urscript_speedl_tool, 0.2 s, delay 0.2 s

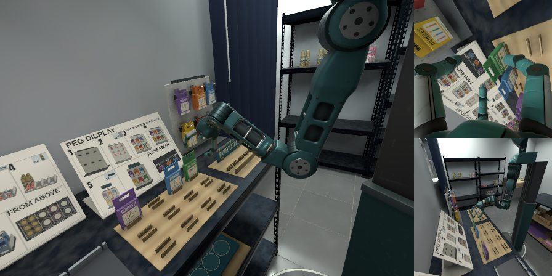R -71 315 717, -49 78 38, -22 31 -93, 88, tips 0 -52 152, 45 26 152, -46 26 152. Base. Camera 462, -4 37 93, 99 11 0

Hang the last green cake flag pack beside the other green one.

speedl(in_tool([0.023, 0.052, 0.043, 0.01, 0.02, 0.03]), a=5)
rq_move(103)
set_thumb([0.000, 0.000, 0.000])
set_index([0.000, 0.000, 0.000])
set_middle([0.000, 0.000, 0.000])
set_base([0.000, 0.000, 0.00])
